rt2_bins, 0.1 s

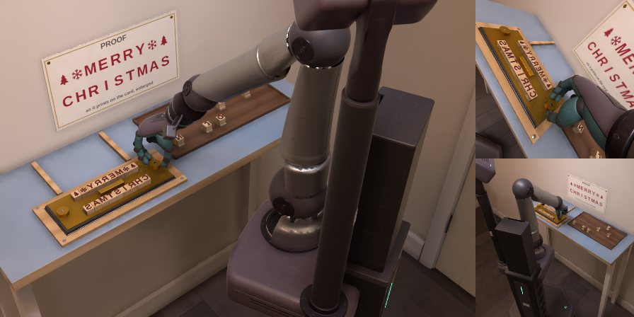R 418 -39 42, 0 0 -100, 100 8 0, 28, tips 15 25 124, 23 68 125, 6 68 125, -10 40 66, -22 39 60. Base. Camera -205 874 1013, 31 -68 -66, -90 -43 2

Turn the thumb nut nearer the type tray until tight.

0 128 128 128 128 128 161 180 128 128 128 128 128 128 128 128 128 128 128 128 128 128 128 128 128 128
